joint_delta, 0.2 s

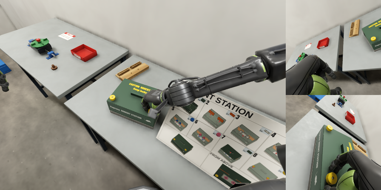R joints 104 44 -128 125 39 -43 77, 427 -118 121, 1 0 -100, 87 50 1, 35, tips 15 22 125, 24 71 126, 6 72 126, -10 40 65, -22 39 59. L joints 112 81 -91 116 91 -71 17, 433 330 334, 0 1 -100, -94 34 0, 11, tips 15 -29 124, 15 -65 126, 6 -44 74, -10 -40 66, -21 -39 59. Torso joints 458. Base. Camera 99 -15 624, 64 -13 -76, -20 -98 0

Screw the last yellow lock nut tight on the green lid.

R526505466474543601388499t500500500i500500500m500501500r500500500l501500501 L500500500500500500500499t500500500i500500500m500500500r500500500l501500499 B500500500
